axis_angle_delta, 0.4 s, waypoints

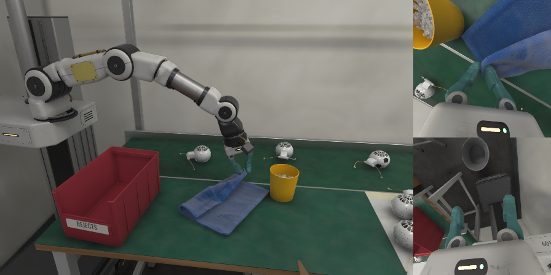R 396 67 181, 0 0 -100, 0 -100 0, 72. L 42 792 65, -1 30 -95, 29 -91 -29, 4. Camera 784 863 490, -89 -22 -40, -24 97 0

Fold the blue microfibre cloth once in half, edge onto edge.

right position: 0.0 0.0 0.0; rotation: 0.93 -0.36 -0.07 0.1
left position: 0.0 1.7 -2.9; rotation: 0.69 0.29 -0.66 3.4; gripper: 0.7
